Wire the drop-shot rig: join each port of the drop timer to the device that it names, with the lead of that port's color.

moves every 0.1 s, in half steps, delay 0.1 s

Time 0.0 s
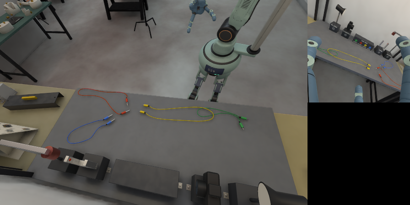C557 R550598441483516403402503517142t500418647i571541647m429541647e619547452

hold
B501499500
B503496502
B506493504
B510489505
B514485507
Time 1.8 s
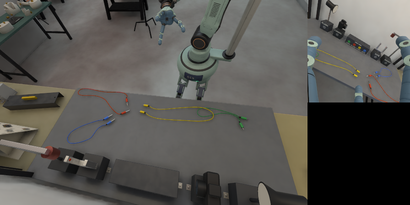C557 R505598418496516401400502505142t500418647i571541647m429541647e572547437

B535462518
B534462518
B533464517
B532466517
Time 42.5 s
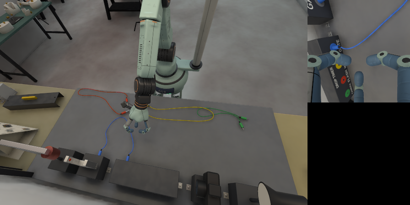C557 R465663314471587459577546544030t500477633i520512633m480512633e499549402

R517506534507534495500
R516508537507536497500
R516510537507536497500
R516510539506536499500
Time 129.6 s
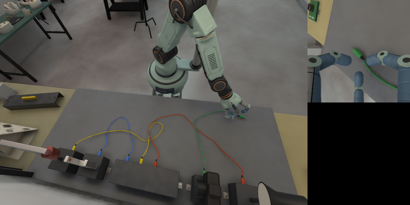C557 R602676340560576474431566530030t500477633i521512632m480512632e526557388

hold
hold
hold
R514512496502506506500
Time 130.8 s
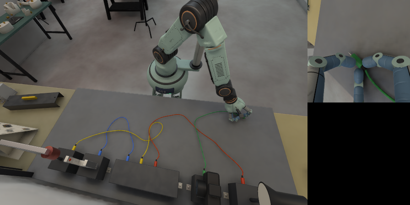C557 R609686339556579475428562532013t500486633i513507632m487507632e534563382

R500508500t500500499i500501500m500501500
R500512500t500503497i495498497m505498497
Rm505498496
R502510499i495500497
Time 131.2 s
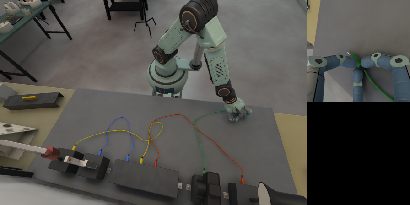C557 R609687340557579475428562532011t500486632i513505632m488505632e534564382

Rt500502500m505500498
hold
R502506499
R502504499
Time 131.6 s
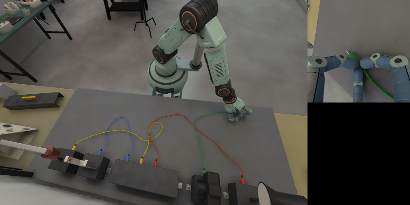C557 R609687340556579475428562532008t500487631i511505631m490504631e535564382

R502502499
R502500499
hold
R500498500t500501500i497499498m503499498
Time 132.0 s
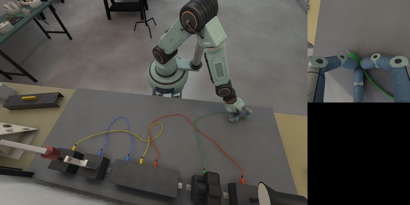C557 R609687339556579475428562532007t500488631i511506631m490505631e534564382

R500498500t500502500i496498498
Rt500503499i495497497m505498496
Rt500503499i494496497m506497496
R500496500t500503499i493496495m507497495
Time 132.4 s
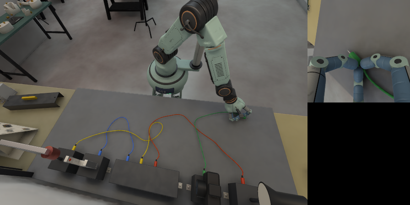C557 R609686339556579475428562532006t500490631i511506631m490505631e534563382

R500492500i492496495m508497495
R500486500t500503499i491496493m509497494
R500480500t500504498i491496494m509497494
R500474500t500505498i490496494m510497494
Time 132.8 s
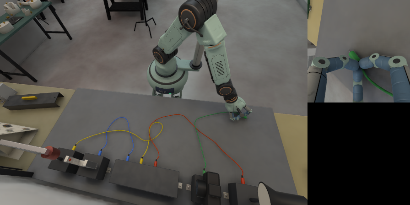C557 R609684339556579475428562532003t500492630i510504631m491503631e533562383

R500468500t500505498i489496493m511496494
R500466500i488495492m512495493
R499468498t500506497i487494491m513494491
R500480500t500507496i486494490m514494490
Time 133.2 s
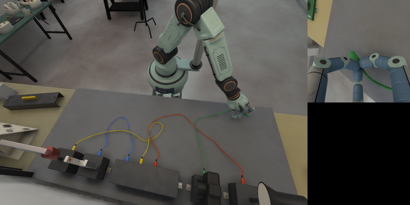C557 R609677339556579475428562532002t500493630i510504632m491503632e530559387

R500492500i485493489m515494489
Rt500508495i484493488m516493488
Rt500509494i483492486m516492487
Rm517492486
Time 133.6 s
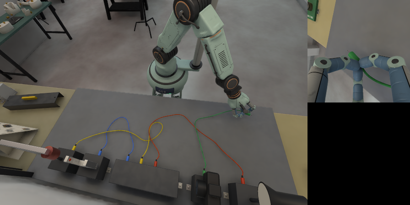C557 R609675339556579475428562532001t500494631i510504633m491503633e529558388

Rt500510493i482491484m518491485
hold
Rt500511492i481491483m519491483
Ri480490482m520490482
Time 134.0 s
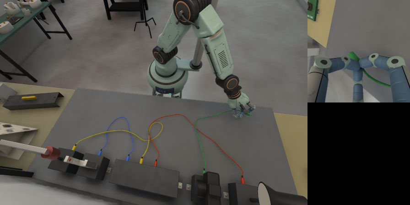C557 R609675339556579475428562532001t500494631i510504633m491503633e529558388

hold
Rt500512491i479490481m521489481
R492492497500502500500t500513490i478489480m522489480
R477480492498506501500
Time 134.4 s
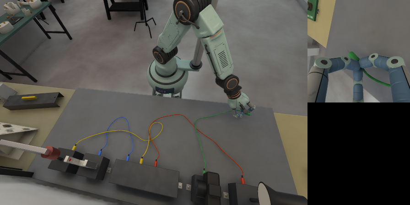C557 R609675339556579475428562532001t500495631i509503633m491504633e529558388

R456472484498512501500t500514489i477489478m523488478
R435476475499520503500
R419482469501528506500
R413488463499532509500
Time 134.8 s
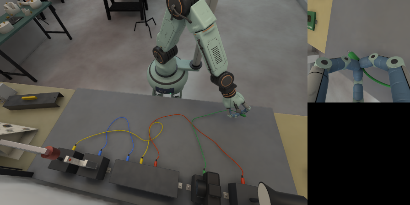C557 R597670335552579468431561540000t500495631i509504634m491504633e523555392

R412492461500534511500
R413496463500534511500
R417498463498534512500
R419500463496536510500
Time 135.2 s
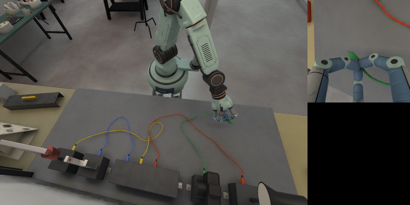C557 R578669326537583457439556556000t500495631i509504634m491504633e516552396

R422502464495536509500
R423502463494534507500
R423504463492534508500
R424506465492536508500
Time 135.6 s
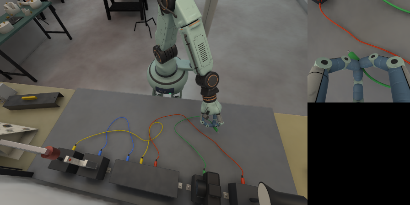C557 R560669317519583447452555569000t500495631i509504634m491504633e513551397

R425506462491536508500
R425508460490534507500
R425508460489534505500
R424508458486534504500
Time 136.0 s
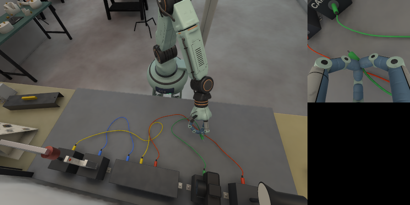C557 R543670309501579439469558575000t500495631i509504634m491504633e513552394

R423512457484532504500
R421514453484532504500
R420516449484532503500
R421518447481530502500
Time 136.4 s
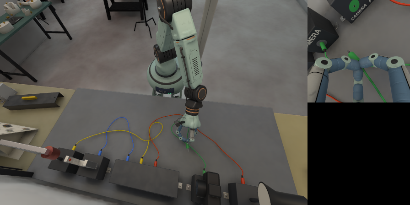C557 R525673298483572433486566574000t500495631i509504634m491504633e513556387

R428518444483526501500
R442518446485522500500
R457520455487516501500
R476518464491510499500
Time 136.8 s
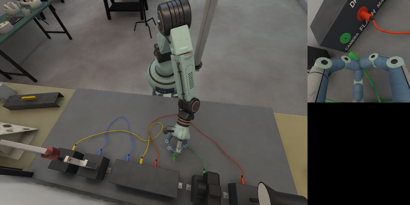C557 R510677287470564429499574567000t500495631i509504634m491504633e512562377

R487512475494506501500
hold
hold
hold
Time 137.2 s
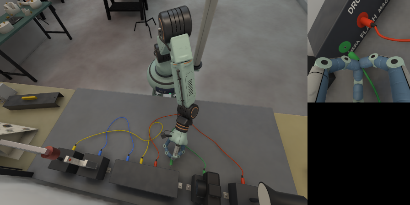C557 R507679282467561428502577564000t500495631i509504634m491504633e513566371

R499500498
R497500493498500501500
R496502491496502500500
R496502491
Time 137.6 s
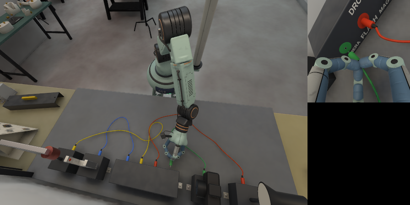C557 R507679281467560427502577564000t500495631i509504634m491504633e513566371

R497500488
R497500488
R498500490
R498500490
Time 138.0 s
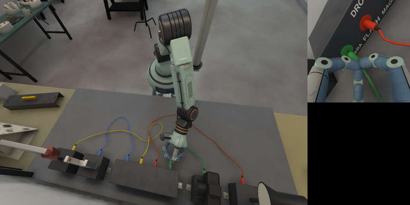C557 R506679279467560427502578563000t500495631i509504634m491504633e512568370

R497500488
R499500487
R499500487
R498500486
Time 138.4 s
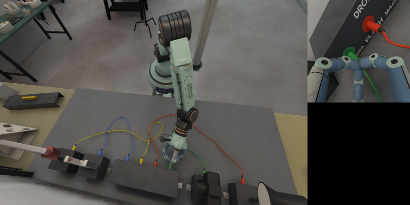C557 R506679277467560427502578563000t500495631i509504634m491504633e512568369

R496500484
R496500484
R496500480
R495502478
